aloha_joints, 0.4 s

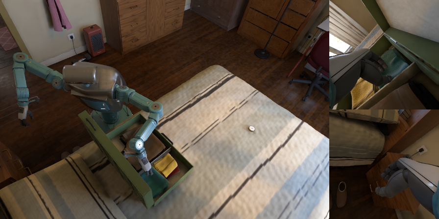R joints 61 114 -34 140 82 -51 45, 472 -375 103, -6 0 -100, 100 0 -6, 36, tips 15 21 124, 21 72 125, 4 72 125. L joints 137 70 -111 91 59 -76 76, 659 526 89, 2 3 -100, -63 -78 -4, 25, tips 15 -28 124, 21 -68 125, 4 -69 125. Torso joints 19. Base. Camera 1152 643 1409, -61 -5 -79, -18 98 7
[2.390, 1.221, -1.939, 1.586, 1.028, -1.330, 1.332, 0.26, 0.015, -0.028, 0.124, 0.021, -0.068, 0.125, 0.004, -0.069, 0.125, 1.073, 1.992, -0.585, 2.442, 1.429, -0.894, 0.785, 0.38, 0.015, 0.021, 0.124, 0.021, 0.072, 0.125, 0.004, 0.072, 0.125, 0.019, 0.000, 0.000, 0.000]

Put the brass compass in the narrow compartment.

[2.399, 1.235, -1.932, 1.634, 1.024, -1.362, 1.351, 0.29, 0.015, -0.026, 0.124, 0.021, -0.068, 0.125, 0.004, -0.068, 0.125, 1.073, 1.992, -0.585, 2.442, 1.429, -0.894, 0.785, 0.38, 0.015, 0.020, 0.125, 0.021, 0.072, 0.125, 0.005, 0.072, 0.125, 0.019, 0.000, 0.000, 0.000]
